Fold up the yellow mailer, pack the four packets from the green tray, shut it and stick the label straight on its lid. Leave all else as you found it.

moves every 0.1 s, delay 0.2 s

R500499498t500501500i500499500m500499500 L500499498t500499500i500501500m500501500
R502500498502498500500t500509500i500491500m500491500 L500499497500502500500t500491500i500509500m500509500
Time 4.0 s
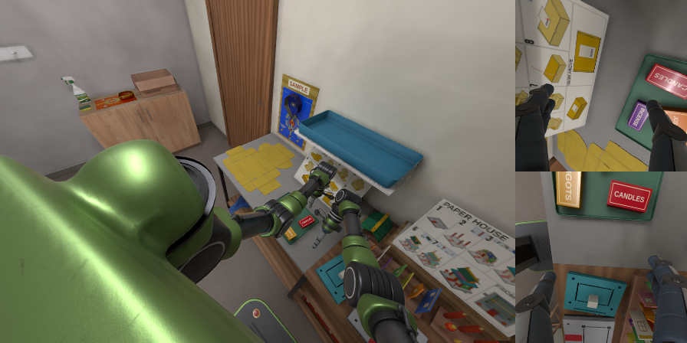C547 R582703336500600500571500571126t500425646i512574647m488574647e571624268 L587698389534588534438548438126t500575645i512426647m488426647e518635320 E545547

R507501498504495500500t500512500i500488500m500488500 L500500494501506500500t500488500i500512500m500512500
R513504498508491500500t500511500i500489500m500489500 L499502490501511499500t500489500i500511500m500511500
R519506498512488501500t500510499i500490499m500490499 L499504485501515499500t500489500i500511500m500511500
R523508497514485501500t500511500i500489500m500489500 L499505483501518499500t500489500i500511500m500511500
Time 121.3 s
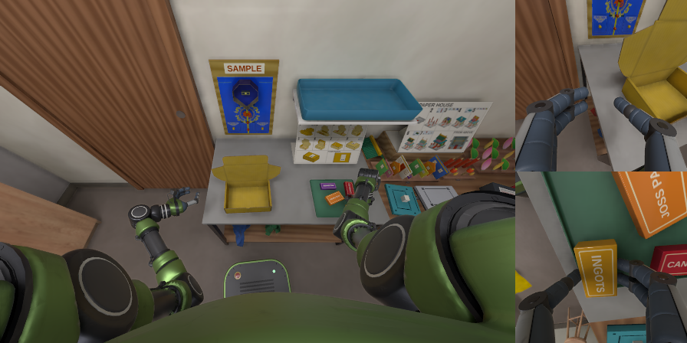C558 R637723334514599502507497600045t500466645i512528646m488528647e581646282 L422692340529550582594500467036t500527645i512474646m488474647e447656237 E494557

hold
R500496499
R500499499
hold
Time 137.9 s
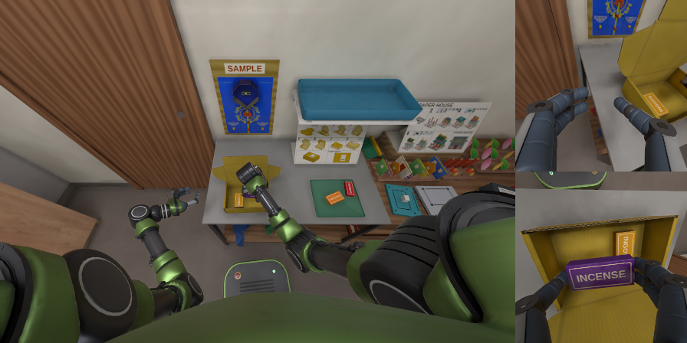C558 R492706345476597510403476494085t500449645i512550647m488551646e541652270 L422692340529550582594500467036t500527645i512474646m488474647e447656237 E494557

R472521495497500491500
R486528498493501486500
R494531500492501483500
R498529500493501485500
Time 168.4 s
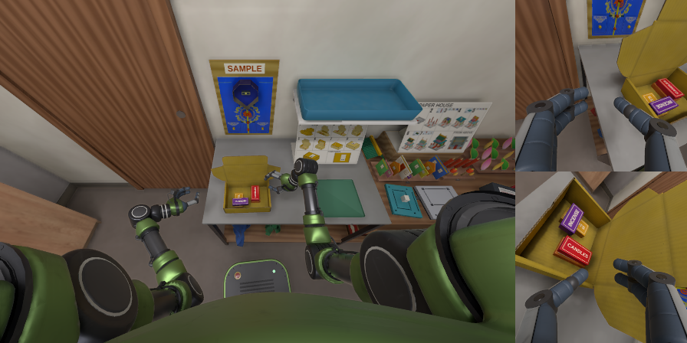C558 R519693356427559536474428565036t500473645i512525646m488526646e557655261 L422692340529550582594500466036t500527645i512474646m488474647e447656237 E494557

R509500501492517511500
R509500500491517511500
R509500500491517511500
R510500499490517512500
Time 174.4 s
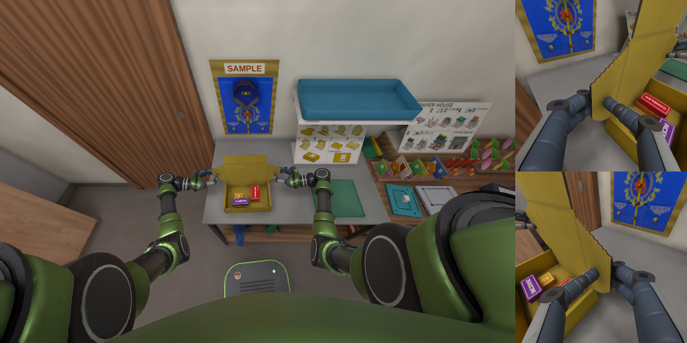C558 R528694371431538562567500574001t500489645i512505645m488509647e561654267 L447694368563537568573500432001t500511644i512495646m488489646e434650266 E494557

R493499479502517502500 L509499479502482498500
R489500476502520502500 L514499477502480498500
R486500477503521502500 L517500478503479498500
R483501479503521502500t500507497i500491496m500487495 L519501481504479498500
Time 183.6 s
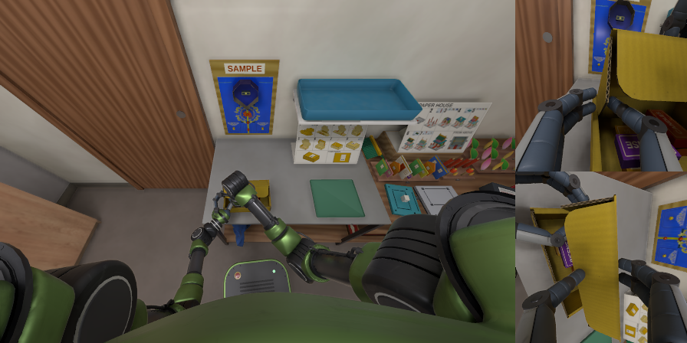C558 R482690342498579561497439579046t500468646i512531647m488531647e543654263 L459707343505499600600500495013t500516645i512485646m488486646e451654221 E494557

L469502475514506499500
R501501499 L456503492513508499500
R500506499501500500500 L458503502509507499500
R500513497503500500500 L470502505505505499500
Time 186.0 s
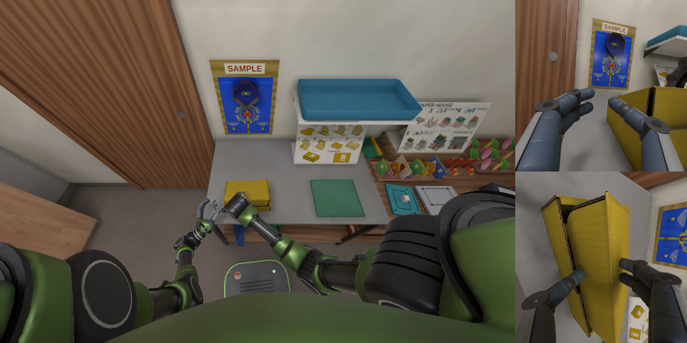C558 R482707335497573569497431573049t500467645i512534647m488534647e550655256 L442709334516477596599500484019t500519645i512482646m488482646e448656237 E494557

R501503494483500499500t500497500i500501500m500501500
R501508494487500500500i500501500m500501500
R501513493491500500500
R501518493
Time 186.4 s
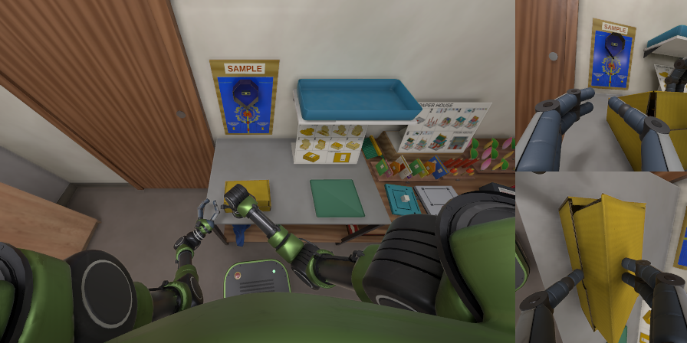C558 R482709333498586550496449586056t500464645i512538647m488538647e545654260 L442709334516477596599500484019t500519645i512482646m488482646e448656237 E494557

R501521494i500499500m500499500
R501520495i500498500m500498500
R501516496
R501510498i500497500m500497500
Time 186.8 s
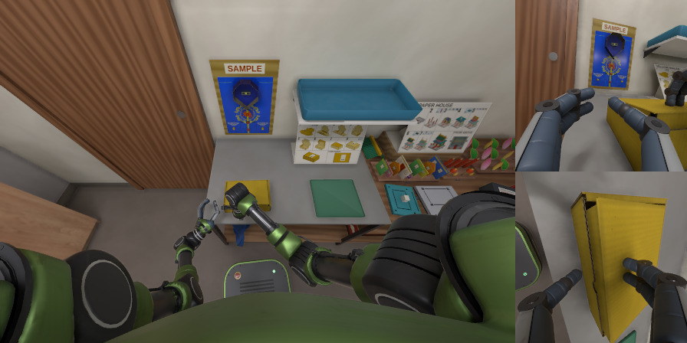C558 R482715331498588547496453588058t500464645i512539647m488539647e545654261 L442709334516477596599500484019t500519645i512482646m488482646e448656237 E494557

R501504499i500496500m500496500
hold
Ri500496500m500496500
Ri500496500m500496500
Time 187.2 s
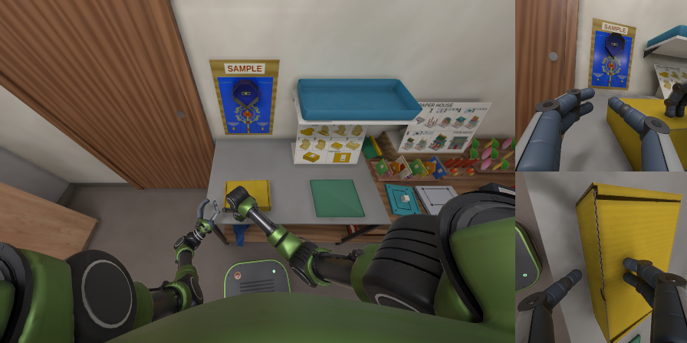C558 R482718331498588547496453588058t500464645i512538647m488538647e545654260 L442709334516477596599500484019t500519645i512482646m488482646e448656237 E494557

R502499499t500504500i500494500m500494500
R505490500501500500500
R510479501504500500500
R518465504507500500500t500501500i500499500m500499500
R528458506510501500500t500504499i500497499m500497499 L500499499500501500500t500505500i500495500m500495500
R539461510512501500500t500503500i500496500m500497500 L498498501497503501500t500510500i500490500m500490500
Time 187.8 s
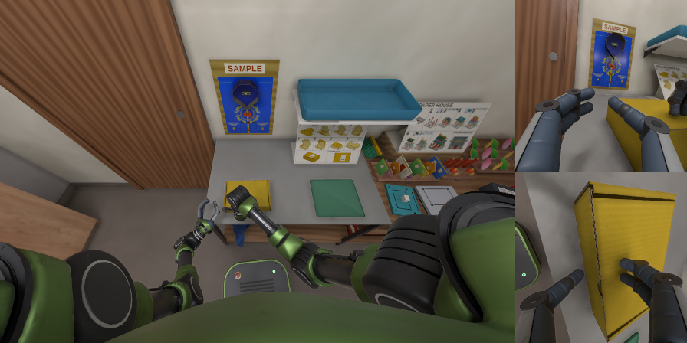C558 R485713331498587550496450587049t500467645i512533647m488533647e548655258 L442709334516477596599500484019t500519645i512482646m488482646e448656236 E494557

R548471514513500500500t500511500i500488500m500488500 L495496504494506502500i500490500
R555481517514500500500t500511500i500488500m500489500 L492494508490510504500
R558486519514500500500t500510500i500489500m500488500 L489493510487513505500
R559489521514500500500t500504499i500497499m500497499 L488492512486515506500
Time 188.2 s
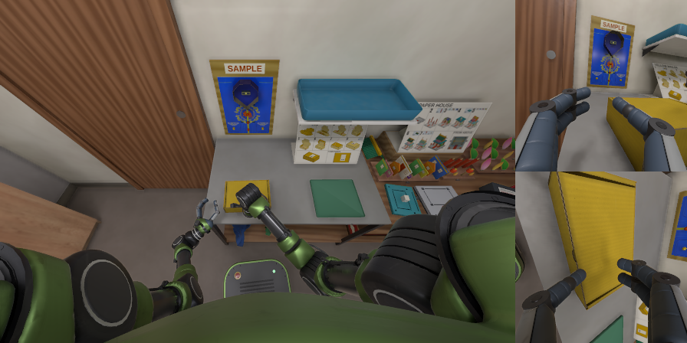C558 R499700336497579562497438579037t500473645i512527647m488527647e557656249 L441708335521482596598500479036t500528645i512474646m488474646e448656237 E494557

R559492523513500500500t500502500i500497500m500498500 L487493512486515506500
R558494524512501500500t500502499i500498499m500498499 L489493512488515507500
R558496525511501500500t500507498i500494499m500494499 L490493510491515508500t500505500i500495500m500495500
R558498526510501500500t500500501i500499500m500500501 L493493509495515509500t500513500i500487500m500487500
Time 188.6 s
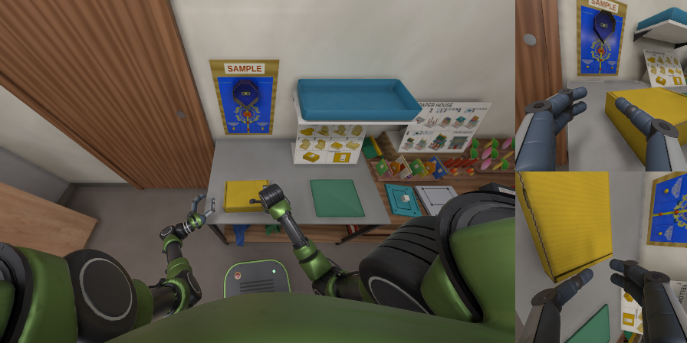C558 R520697345496568573497426568023t500480645i512520646m488521646e562655239 L437706339539500592592502461039t500529645i512472646m488472646e444656242 E494557

R558499526509500500500t500503499i500497499m500497499 L496493508500514511500t500521500i500479500m500479500
R558499524509500500500t500496502i500502501m500502501 L499494508505514512500t500526500i500474500m500474500
R559499520508501500500t500498501i500501501m500500501 L501494507508514513500t500525500i500475500m500475500
R561498514508501500500m500501501 L502494507510514513500
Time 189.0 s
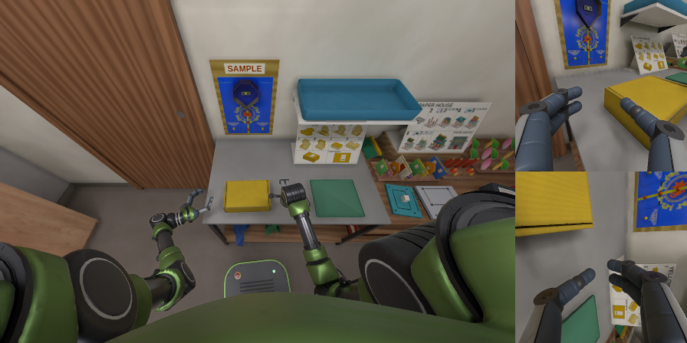C558 R541696354496559581498419559017t500483644i512517646m488518646e560655235 L435704342554511583583511445068t500543645i512458647m488458647e438655248 E494557

R562497510508501500500 L503494505511514513500
R563497504507500500500 L503493506512514513500
R563497499507501500500 L503493506512515513500
R563496495506501500500 L503494506512515513500
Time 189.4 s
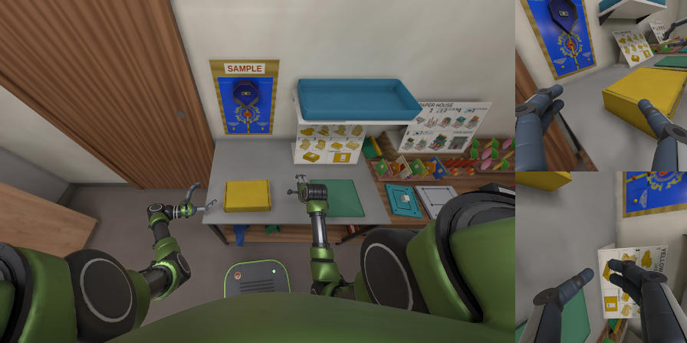C558 R562695360496550586498414550020t500481645i512518647m488518647e556655235 L436702345566511574569531434109t500564645i512437647m488438647e434653254 E494557

R563496492506502499500 L503494506512514513500
R562495488505504499500 L503494506512514513500
R561496484505505499500 L504493506511514514500
R560496479504507500500 L504493506512514514500
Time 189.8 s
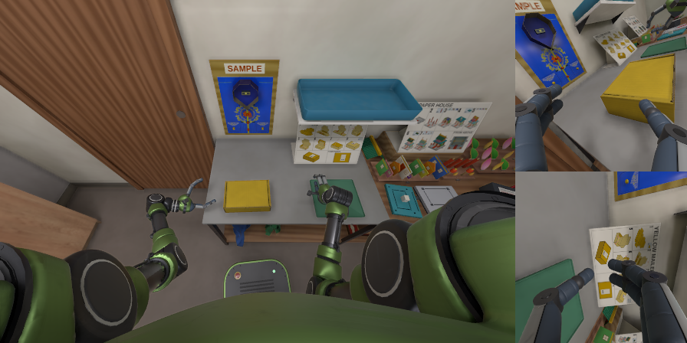C558 R585693359497544590499410544020t500481645i512518647m488518647e552655238 L437700347577512563549551430110t500564645i512437647m488437647e431651260 E494557

R559496476503508500500 L503493506512514513500
R558496473502509500500 L503493505512514513500
R557496472502510499500 L503493506511514513500
R556496471501511499500 L503493506512514513500
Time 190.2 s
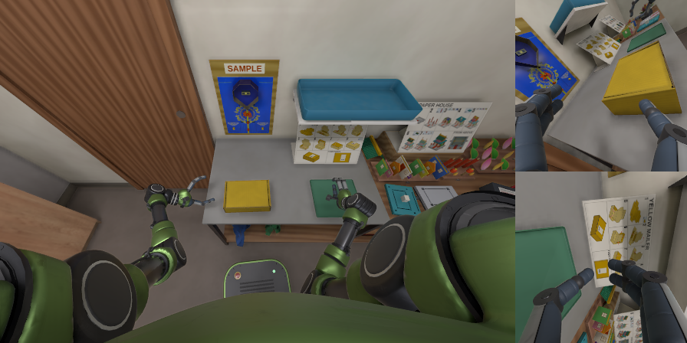C558 R607692352504539592502408539020t500481645i512518647m488518647e551655241 L438698349585517550527568432110t500564645i512437647m488437647e430650264 E494557

R556496470501511499500 L504493506512514513500
R556496470501511500500 L504493506512514513500
R557496470502511500500 L504493506512514514500
R557496470502511499500 L503493506512514513500
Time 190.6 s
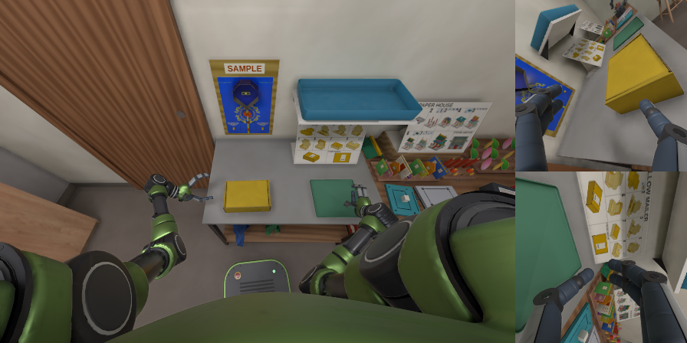C558 R631690340517537591507407537020t500481645i512518647m488518647e553656245 L440696352589527536500581441110t500564645i512437647m488437647e431649267 E494557

R556496470502511499500 L504493505512514513500
R556497470501511499500 L504493505511514513500
R554496472501510500500 L504493505511514513500
R546497476501509500500 L503493506512514513500
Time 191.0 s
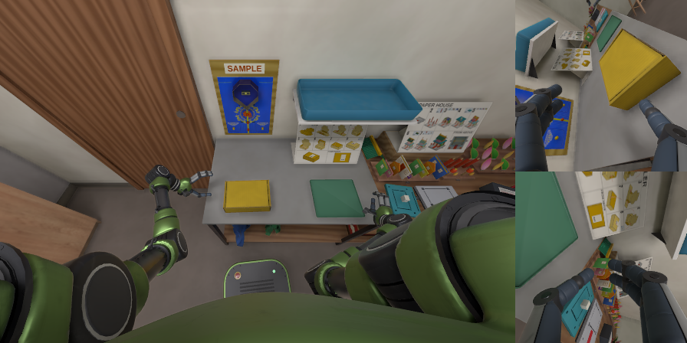C558 R652689330529535589511406533020t500481645i512518647m488518647e559656249 L441694353589537525476587456110t500564645i512437647m488437647e432648270 E494557

R535497481501507500500 L504493506512514513500
R520498488 L503494506511514514500
L503495506511513514500
L502497505509512515500
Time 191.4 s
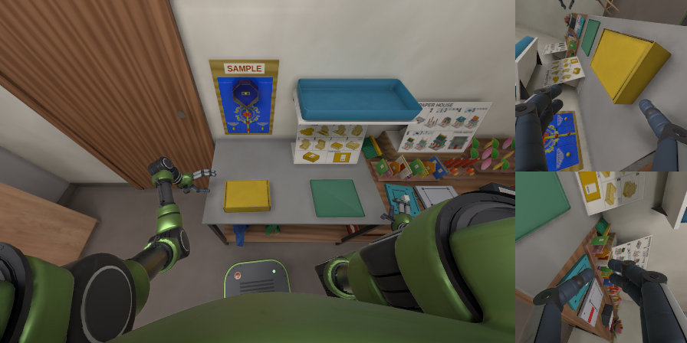C558 R665688323537534587514406531020t500481645i512518647m488518647e566655252 L442692355586548516458586472110t500564645i512437647m488437647e433648271 E494557

L502500505507511516500t500504500i500496500m500496500
L500502505504509518500t500510500i500489500m500489500
L500505505502507519500t500510500
L499508504501505521500
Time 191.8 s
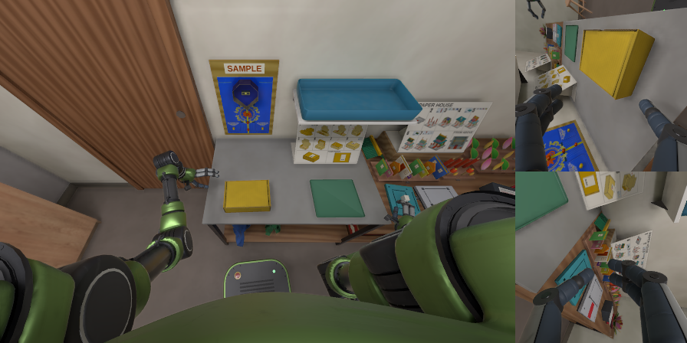C558 R666688322537534586514406531020t500481645i512518647m488518647e566655252 L443692358577563509438578489114t500566645i512435647m488435647e436648272 E494557

L498510504500504522500
L498512504499504522500
L498512505498504521500
L498510504498503518500
